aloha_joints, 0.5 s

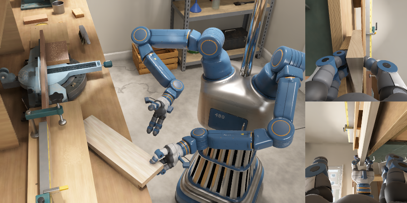R joints -101 -70 -133 142 142 69 -66, 462 -252 908, 100 1 -6, -6 0 -100, 115, tips 0 -72 116, 15 70 117, -15 70 117. L joints 24 105 58 89 151 48 -77, 628 -148 858, 88 -47 -5, 5 -3 100, 19, tips 0 22 115, 16 -19 117, -15 -19 117. Torso joints 148. Camera 1312 221 1808, -67 -37 -64, -48 88 0
[0.425, 1.839, 1.013, 1.547, 2.628, 0.837, -1.342, 0.16, 0.000, 0.022, 0.115, 0.016, -0.019, 0.117, -0.015, -0.019, 0.117, -1.759, -1.222, -2.315, 2.474, 2.481, 1.197, -1.158, 1.00, 0.000, -0.072, 0.116, 0.015, 0.070, 0.117, -0.015, 0.070, 0.117, 0.148]

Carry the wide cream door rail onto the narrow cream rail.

[0.386, 1.855, 1.018, 1.523, 2.640, 0.862, -1.348, 0.04, 0.000, 0.004, 0.103, 0.017, -0.003, 0.108, -0.014, -0.004, 0.108, -1.761, -1.225, -2.315, 2.474, 2.481, 1.201, -1.161, 1.00, 0.000, -0.072, 0.115, 0.015, 0.070, 0.117, -0.015, 0.070, 0.117, 0.148]
